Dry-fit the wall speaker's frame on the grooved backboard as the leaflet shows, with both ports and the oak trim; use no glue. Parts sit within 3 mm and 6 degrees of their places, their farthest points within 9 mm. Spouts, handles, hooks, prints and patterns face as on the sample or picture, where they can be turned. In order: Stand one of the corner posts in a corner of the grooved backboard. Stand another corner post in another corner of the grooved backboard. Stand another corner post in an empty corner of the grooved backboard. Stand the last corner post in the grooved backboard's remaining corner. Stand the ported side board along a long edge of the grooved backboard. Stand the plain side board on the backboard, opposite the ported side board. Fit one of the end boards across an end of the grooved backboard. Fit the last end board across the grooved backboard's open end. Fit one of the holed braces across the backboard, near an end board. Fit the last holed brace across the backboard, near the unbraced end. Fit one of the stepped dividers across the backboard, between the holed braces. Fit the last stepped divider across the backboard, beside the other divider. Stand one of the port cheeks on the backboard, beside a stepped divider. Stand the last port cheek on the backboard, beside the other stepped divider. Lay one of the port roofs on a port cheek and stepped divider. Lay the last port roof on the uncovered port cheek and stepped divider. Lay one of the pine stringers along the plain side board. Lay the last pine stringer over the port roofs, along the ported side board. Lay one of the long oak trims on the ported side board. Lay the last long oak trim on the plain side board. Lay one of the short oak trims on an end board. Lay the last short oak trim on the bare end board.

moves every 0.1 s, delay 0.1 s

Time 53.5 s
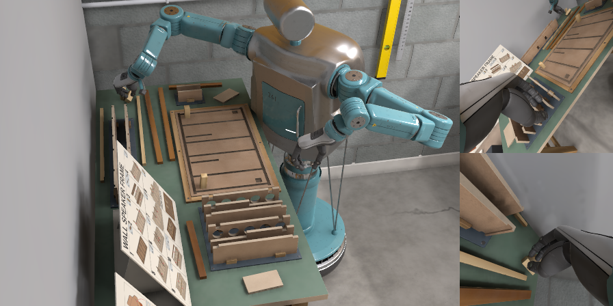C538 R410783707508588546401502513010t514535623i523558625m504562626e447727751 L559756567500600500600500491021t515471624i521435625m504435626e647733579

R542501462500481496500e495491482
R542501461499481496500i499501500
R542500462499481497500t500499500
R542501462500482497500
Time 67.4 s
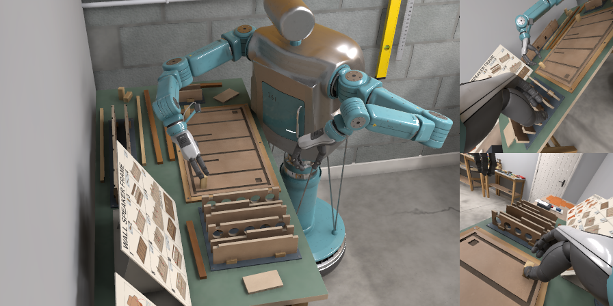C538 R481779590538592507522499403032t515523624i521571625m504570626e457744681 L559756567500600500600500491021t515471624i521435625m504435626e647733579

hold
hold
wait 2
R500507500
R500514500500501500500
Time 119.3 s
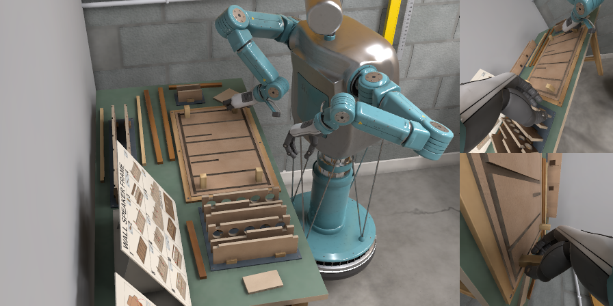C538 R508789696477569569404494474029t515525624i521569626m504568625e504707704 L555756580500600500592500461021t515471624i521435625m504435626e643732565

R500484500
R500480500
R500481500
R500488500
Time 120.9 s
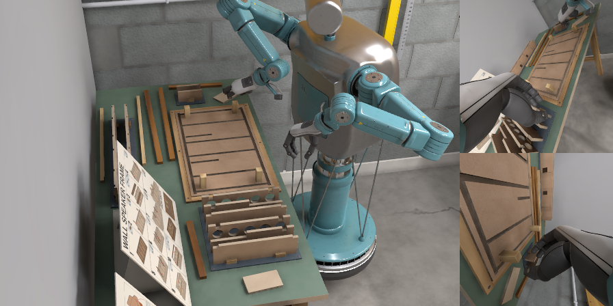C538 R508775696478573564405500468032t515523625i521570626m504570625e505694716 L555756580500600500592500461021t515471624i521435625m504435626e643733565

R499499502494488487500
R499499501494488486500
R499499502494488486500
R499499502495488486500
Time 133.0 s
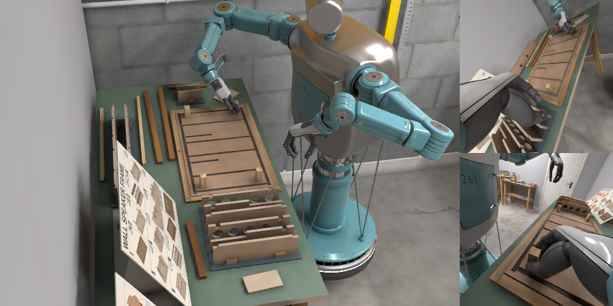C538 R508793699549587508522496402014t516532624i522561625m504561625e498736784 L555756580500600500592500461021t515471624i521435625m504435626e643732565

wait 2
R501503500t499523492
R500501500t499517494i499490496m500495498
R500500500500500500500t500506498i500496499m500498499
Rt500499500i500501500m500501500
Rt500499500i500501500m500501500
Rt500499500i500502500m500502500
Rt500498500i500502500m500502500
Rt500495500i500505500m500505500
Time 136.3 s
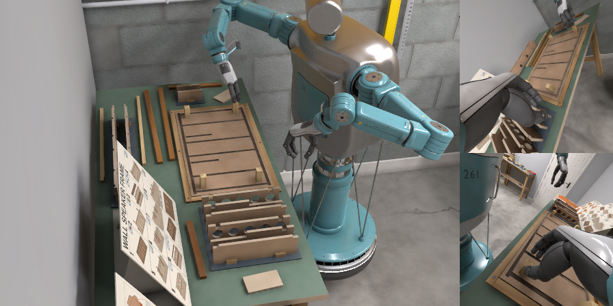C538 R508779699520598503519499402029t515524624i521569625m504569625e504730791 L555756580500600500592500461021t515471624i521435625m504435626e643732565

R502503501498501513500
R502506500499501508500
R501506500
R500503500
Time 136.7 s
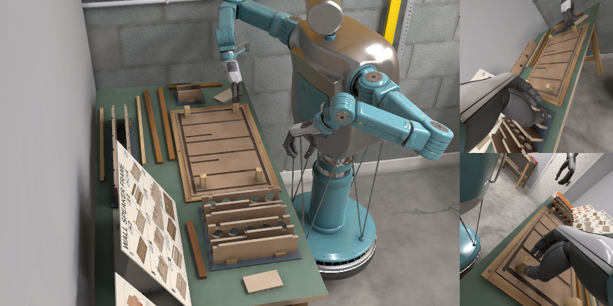C538 R508781700500600500517500401029t515524624i521569625m504569625e507730794 L555756580500600500592500461021t515471624i521435625m504435626e643732565

hold
Rt500502500i500497500m500498500
Rt500504500i500495500m500496500
Rt500504500i500495500m500496500
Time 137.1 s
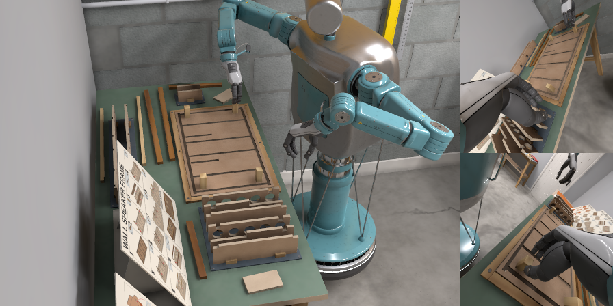C538 R508781700500600500517500401025t515526624i521566625m504567625e507730794 L555756580500600500592500461021t515471624i521435625m504435626e643732565

Rt500504500i500495500m500496500
Rt500503500i500495500m500496500
Rt500503500i500495500m500496500
Rt500503500i500495500m500496500
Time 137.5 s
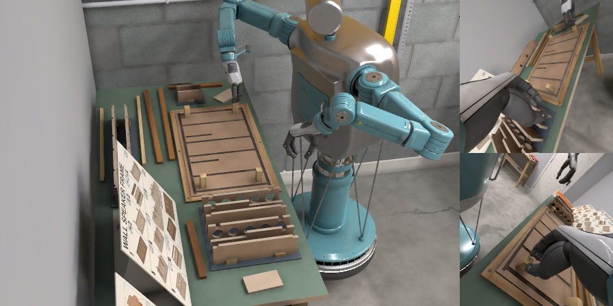C538 R508781700500600500517500401017t516530624i521561626m504562625e507730794 L555756580500600500592500461021t515471624i521435625m504435626e643732565

Rt499504500i500494500m500496500
Ri500494500m500496500
Rt500504500i500494499m500496500
Rt500504500m500495500
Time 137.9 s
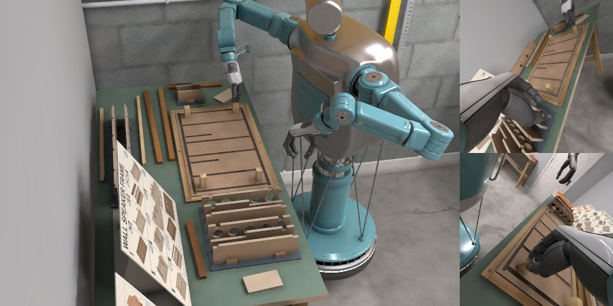C538 R508781700500600500517500401005t515534624i521553626m504557625e507730794 L555756580500600500592500461021t515471624i521435625m504435626e643732565

Rt500504500i500497500m500495500
Rt500504500m500495500
Rt500504500
Rt500504500
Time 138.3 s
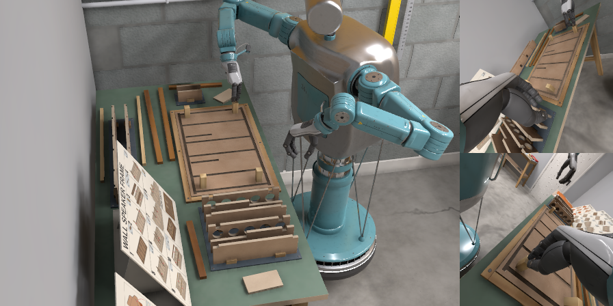C538 R508781700500600500517500401000t515539624i521551626m504551625e507730794 L555756580500600500592500461021t515471624i521435625m504435626e643732565

R500503500t500501500
R500506500t501509497i499493497m501497499
R500507500t502521491i499485493m501493496
R500506500t503525489i498483492m501492496
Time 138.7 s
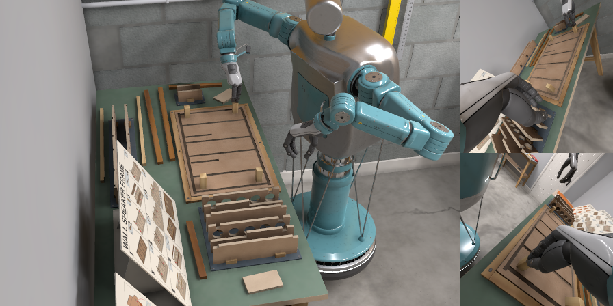C538 R508782700500600500517500401000t515541624i521550625m504549625e507730794 L555756580500600500592500461021t515471624i521435625m504435626e643732565

R500507501
R500508501t505529484i494483491m500490495
R500508501i495482490
hold
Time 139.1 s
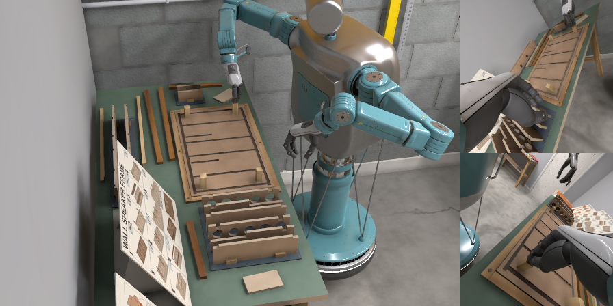C538 R508783700500600500517500401000t514546623i522546624m507548624e507730794 L555756580500600500592500461021t515471624i521435625m504435626e643732565

Rt505528484i497481489
Rm498491495
Ri497481489
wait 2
R500504501t505525486i498483490m497492495
R500500501t503511495i499496497m497499498
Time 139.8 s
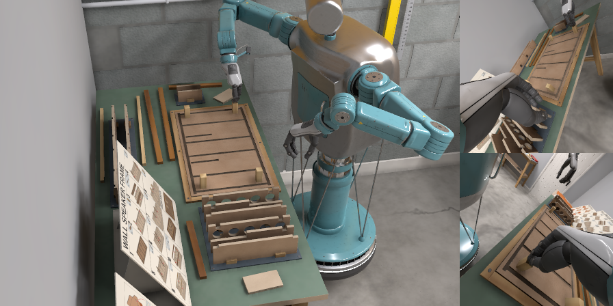C538 R508783700500600500517500401000t513546622i521547624m506549624e507730794 L555756580500600500592500461021t515471624i521435625m504435626e643732565

R500499501t502492501i500512502m499509501
R500497501t503485503i501517503m501510501e501495502
R500495500i500511501m500510501
R500494499
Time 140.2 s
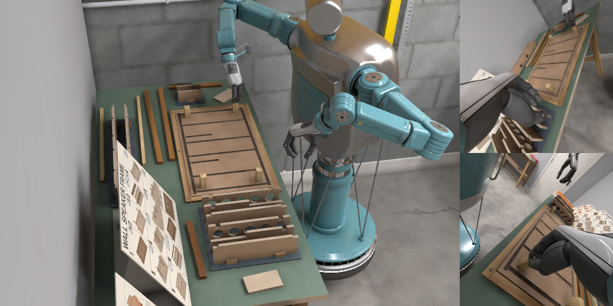C538 R508782700500600500517500401006t515537623i522560626m504557625e507730794 L555756580500600500592500461021t515471624i521435625m504435626e643732565

R500496500
hold
hold
hold
R500492500
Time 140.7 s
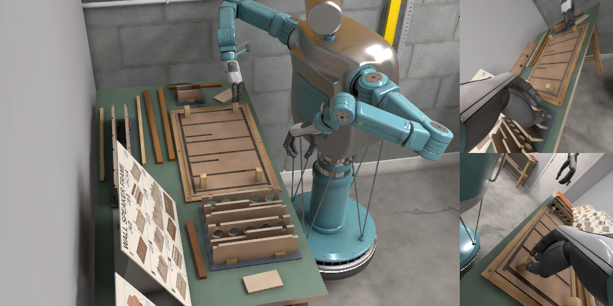C538 R508781700500600500517500402014t515532625i521561625m504562625e507729794 L555756580500600500592500461021t515471624i521435625m504435626e643733565

R500484500t500498500i500502500m500502500
R500480500t500497500i500503500m500503500
R500482500
R500489500
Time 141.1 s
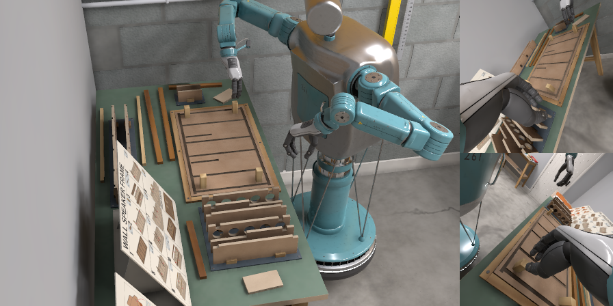C538 R508774700500600500517500401018t515530625i521563625m504564625e507727794 L555756580500600500592500461021t515471624i521435625m504435626e643733565

hold
hold
R500500500
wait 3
B503502497
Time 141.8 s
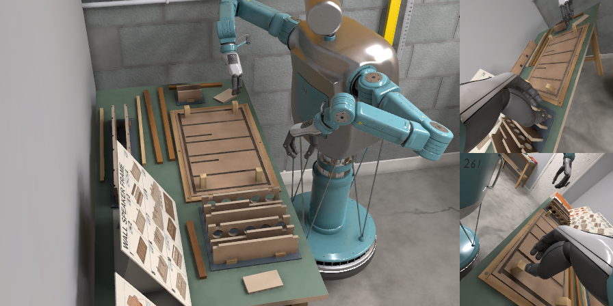C538 R508772700500600500517500401020t515529625i521564625m504564625e507727794 L555756580500600500592500461021t515471624i521435625m504435626e643733565

B510509489
B521518478
B531526467
B539532458
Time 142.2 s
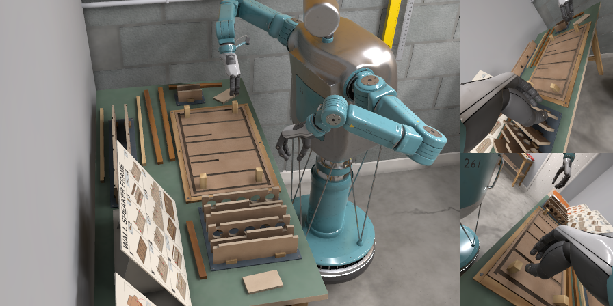C538 R505772698500600500513500401020t515529625i521564625m504564625e508727792 L546756576500600500590500457021t515471624i521435625m504435626e636733559

B545537452
B547538450
B546537451
B542534455
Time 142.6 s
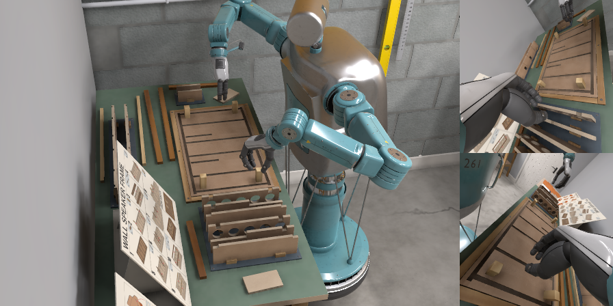C538 R493772689500600500496500400020t515529625i521564625m504565625e512727782 L514756562500600500582500443021t515471624i521435625m504435626e597733529

B535529462
B526522472
B515513483
hold
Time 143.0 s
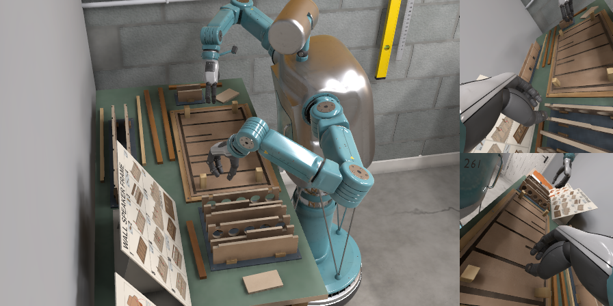C538 R486772685500600500488500401020t515529625i521564625m504565625e513727776 L496756557500600500577500436021t515471624i521435625m504435626e578733518

hold
hold
hold
hold
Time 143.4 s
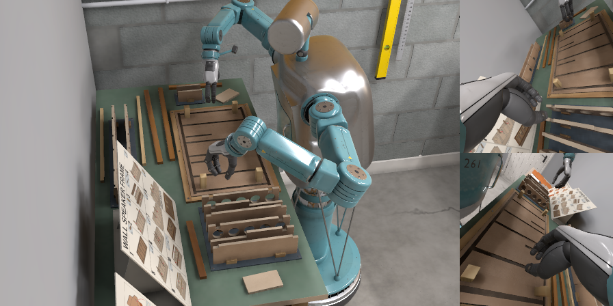C538 R487772686500600500487500401020t515529625i521564625m504565625e514727776 L496756557500600500577500436021t515471624i521435625m504435626e576733517

hold
R494500498500503500500 L492501505500497500500
R486500495500507500500 L482504511500494500500
R475500492500511500500 L469507518500490500500
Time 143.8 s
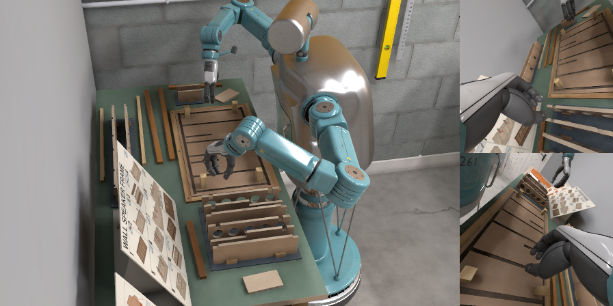C538 R484772685500600500483500401020t515529625i521564625m504565625e512726775 L493757559500600500579500439021t515471624i521435625m504435626e572733517

R468499490500515500500 L459508523500487500500
R463499488500518500500 L454509527500485500500
R461499488500519501500 L452510529500484500500
R461500488500519501500e481491483 L451510529500483501500
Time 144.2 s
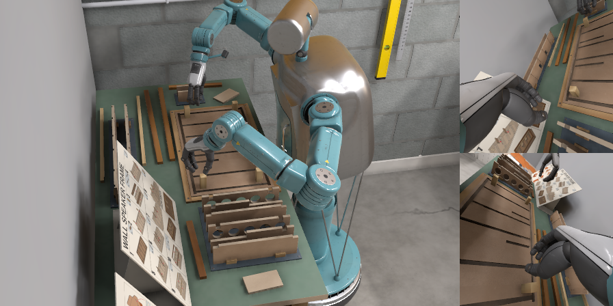C538 R471772681501600500463501407020t515529625i521564625m504565625e507724771 L477760568501600500589499454021t515471624i521435625m504435626e557736518

R462499488499519501500e481490481 L451510529500483501500e449503520
R461499487499519501500e481492479 L451509529500484501500
R461499487500518501500e481491478 L451509528500484501500
R461500488500518500500 L451510528500483501500
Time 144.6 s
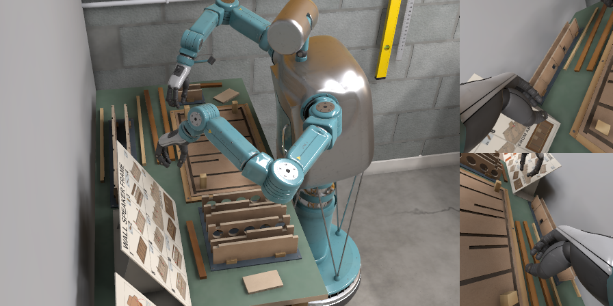C538 R453772675500600500437500422020t515529625i521564625m504565625e496720761 L454764582500600500598500478021t515471624i521435625m504435626e530738530

R461499488500519500500 L451511528500483500500
R462499487500519501500 L451510529499484500500
R462499487500519501500 L452510528499484501500
R462500488500519501500 L453510528500484501500
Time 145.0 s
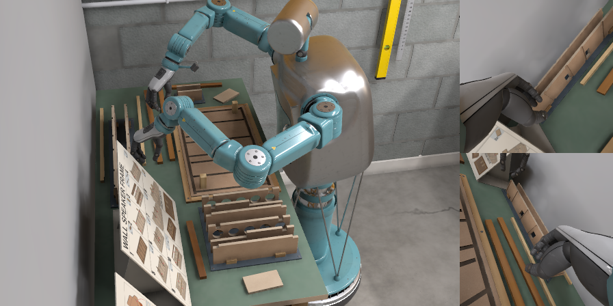C538 R437772670501600500419501442020t515529625i521564625m504565625e489718750 L434768593501600500600499501021t515471624i521435625m504435626e512738547

R461500488500519501500e485495469 L456511525500485501500
R461499487500518501500e485495465 L470515517499490501500
R461498487500518501500e487497465 L485517508499494501500
R463500487500518501500 L495513502
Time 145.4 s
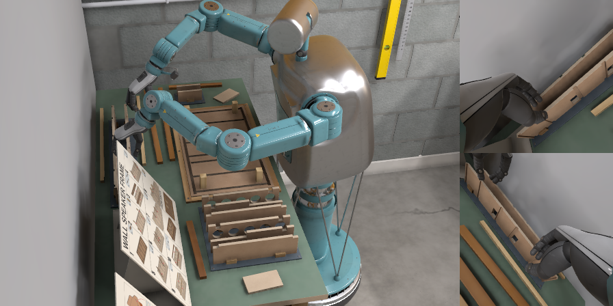C538 R421771665501600500406500465020t515529625i521564625m504565625e482717735 L421774601500600500599500517021t515471624i521435625m504435626e504739562

R466502489500517501500 L498505500
R477509493500512501500
R488514496500506501500
R495511499
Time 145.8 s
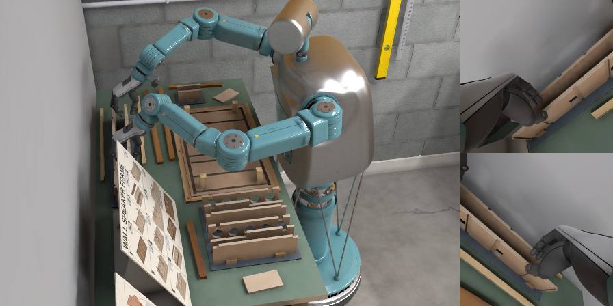C538 R411774661500600500402500483020t515529625i521564625m504565625e479719724 L421775601500600500598500518021t515471624i521435625m504435626e503740562

hold
R500500500
hold
hold
R501508500 L500508500
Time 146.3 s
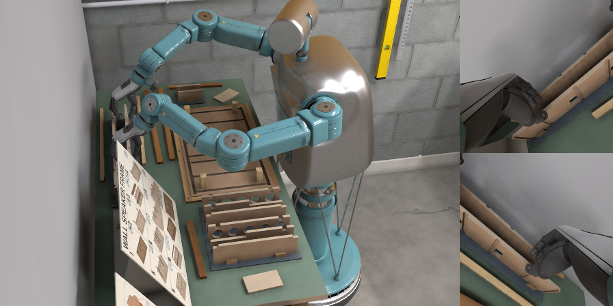C538 R410775661499600500402499483020t515529625i521564625m504565625e479720724 L421775601500600500598500518021t515471624i521435625m504435626e503740562

R501515500 L500515500
R500519500 L500519500
R500517500 L500517500
R500511500 L500511500
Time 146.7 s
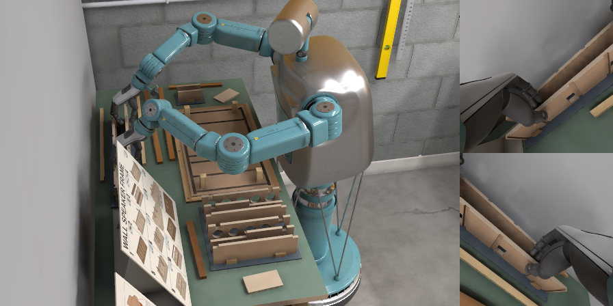C538 R410782661499600500402499483020t515529625i521564625m504565625e478723724 L421782601500600500598500518021t515471624i521435625m504435626e504743562

hold
R500500500
Rt500504500i500497500m500497500 Lt500497500i500502500m500503500
Rt500506500i500495500m500495500 Lt500495500i500504500m500506500
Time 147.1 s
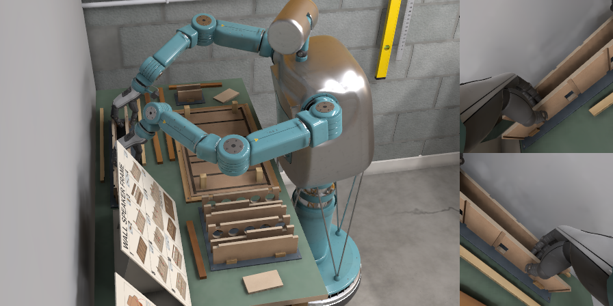C538 R411783661499600500402499483019t515530625i521564626m504564625e478724724 L421783601500600500598500518020t515471624i521436625m504436626e504744562

Rt500506500i500495500m500495500 Lt500495500
Rt500505500i500494500m500495500 Lt500495500i500504500m500506500
Rt500505500i500494500m500495500 Lt500496500i500504500m500506500
Rt500505500i500494500m500495500 Lt500496500i500504500m500506499
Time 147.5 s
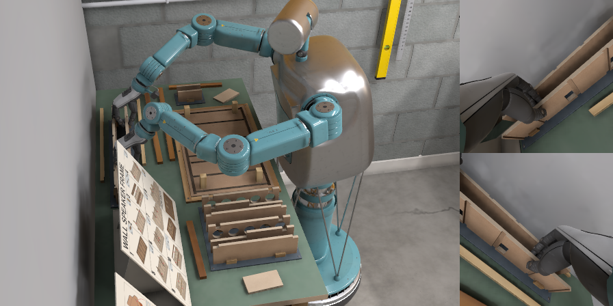C538 R411783661499600500402499483007t515536625i521557626m504558626e478724724 L421783601500600500598500518008t516465625i521441625m504443626e504744562

Rt500506498i499495498m500498499 Lt499500500i500504500m500501499
Rt502520492i499487495m501495497 Li500504500
Rt504532484i498480490m501491495 Lt500500499i500505500
Rt504535481i498477488m501489494 Lt501491498i500503499m500503499
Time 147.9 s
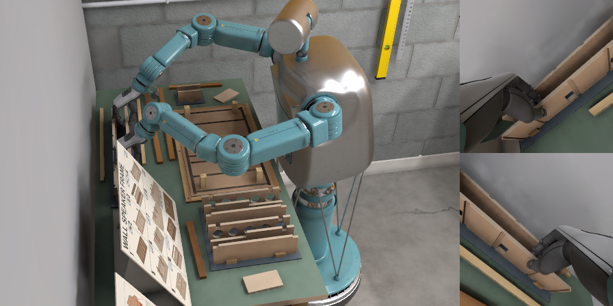C538 R410783661499600500402499483003t516538624i523556626m504557625e478724724 L421783601500600500598500517007t515466625i521445626m504444625e504744562

Rt504535482i496476488m500488494 Lt502477492i499511495m500507497
Lt504466485i498519490m500511495
Lt505465482i498522488m501513493
Lm501513493
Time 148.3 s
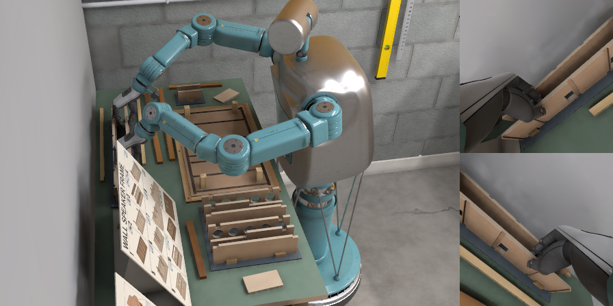C538 R410783661499600500402499483003t515538624i522555626m503556625e478724724 L421783601500600500598500518003t516463624i524446625m504445625e504744562

Lt504465482i495521489
hold
Li497522489
hold
R500495500e501494499 L500495500
R500487500 L500488500
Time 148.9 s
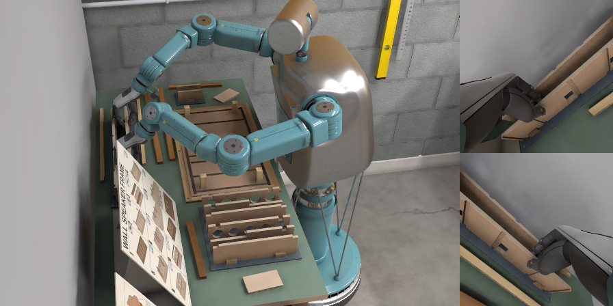C538 R411783661499600500402499483003t515538624i522555626m503556625e478723724 L421783601500600500598500517002t515463624i522445625m503445625e504743562

R507480501 L506481501501500500500
R518478503501500499500 L518479503501500499500
R530481506501500498500 L530482506501500498500e507491483
R541489508501500497500 L541489508501500497500e510494480
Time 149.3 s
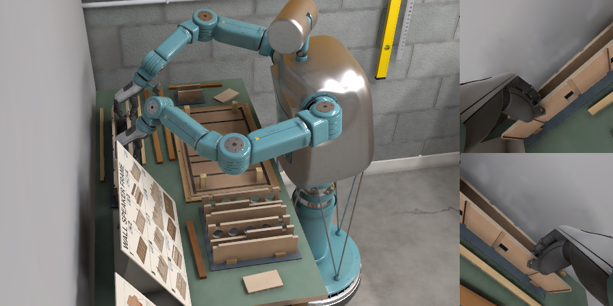C538 R415775662500600500402500483003t515538624i522555626m503556625e480718728 L426776602500600501598500517002t515463624i522445625m503445625e505740558

R547496509501500496500 L547496509501500496500e511500480
R549498509501500496500 L549499509501500496500e511502482
R549498509501500495500 L549500509501500496500e510502484
R549498510501500495500e511490518 L549499510501500495500e509501487
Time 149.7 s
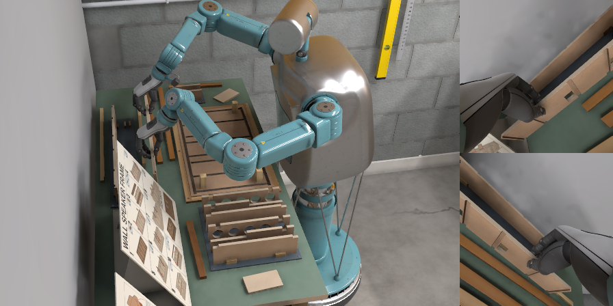C538 R434773665504600501402504483003t515538624i522555626m503556625e484714738 L445774605504600502598495517002t515463624i522445625m503445625e510740550

R548499509502500496500e510491516 L548500509501500495500e508502489
R545500509502500496500e509493513 L546501509501500496500e507502491
R535505507e506497511 L536506507501500497500
R520512504 L520512504
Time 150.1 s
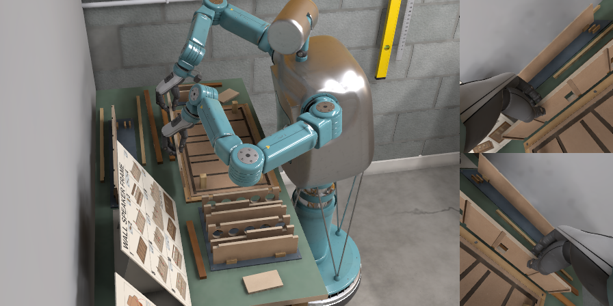C538 R454773669509600503402510483003t515538624i522555626m503556625e488711744 L464774609509600503598491517002t515463624i522445625m503445625e513741546

R507513501 L508514501500500498500
R501508500500500498500 Lt505466483i497523488m502514493
hold
hold
